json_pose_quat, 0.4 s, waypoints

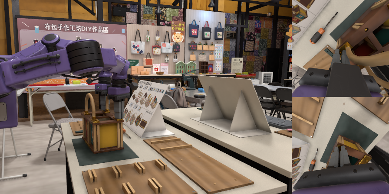R 510 -133 144, 0 0 -100, -84 -54 0, 8. L 514 66 144, 0 0 -100, -84 -54 0, 10. Base. Camera 142 -1082 363, 46 88 -14, 89 -46 0
{"right": {"position": [0.510, -0.133, 0.144], "rotation": [0.001, -0.878, 0.479, 0.003], "gripper": 0.008}, "left": {"position": [0.514, 0.066, 0.144], "rotation": [0.000, -0.878, 0.479, -0.002], "gripper": 0.010}, "base": [0.000, 0.000, 0.000]}

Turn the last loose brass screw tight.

{"right": {"rotation": [0.002, -0.531, 0.848, 0.002], "gripper": 0.005}, "left": {"position": [0.515, 0.067, 0.144], "rotation": [-0.001, -0.531, 0.847, -0.002], "gripper": 0.007}}
